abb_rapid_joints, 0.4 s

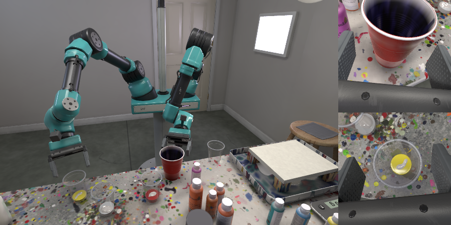R joints 15 50 72 27 21 114, 804 -418 129, 65 26 -72, 37 -93 0, 88. L joints -21 63 108 4 -60 159, 707 -44 91, 89 -39 -24, -40 -92 -1, 94. Camera 1358 -173 571, -90 14 -42, 16 99 -1
T_ROB_R: MoveAbsJ [15.1,49.7,72.0,27.4,21.0,113.5], vmax, fine, tool0;
T_ROB_R: g_MoveTo 87.7;
T_ROB_L: MoveAbsJ [-21.1,63.3,107.8,3.7,-60.4,159.2], vmax, fine, tool0;
T_ROB_L: g_MoveTo 94.0;

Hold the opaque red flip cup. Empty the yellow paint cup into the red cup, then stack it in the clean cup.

T_ROB_R: MoveAbsJ [15.6,52.8,69.9,29.5,20.5,110.9], vmax, fine, tool0;
T_ROB_R: g_MoveTo 87.6;
T_ROB_L: MoveAbsJ [-19.9,69.8,99.2,0.9,-61.6,160.2], vmax, fine, tool0;
